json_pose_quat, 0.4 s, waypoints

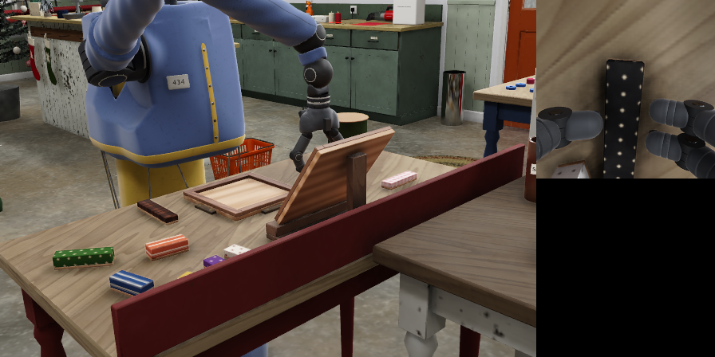R 604 121 20, 0 0 -100, 15 99 0, 37, tips 0 -31 159, 15 29 160, -15 29 160. Base. Camera 1803 -878 524, -78 54 -32, 58 81 -4
{"arm": {"position": [0.604, 0.121, 0.020], "rotation": [0.001, -0.074, -0.997, -0.002], "gripper": 0.037, "thumb": [0.000, -0.031, 0.159], "index": [0.015, 0.029, 0.160], "middle": [-0.015, 0.029, 0.160]}, "base": [0.000, 0.000, 0.000]}

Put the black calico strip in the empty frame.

{"arm": {"position": [0.606, 0.119, 0.019], "gripper": 0.027, "thumb": [0.000, -0.026, 0.159], "index": [0.015, 0.024, 0.160], "middle": [-0.015, 0.024, 0.160]}}
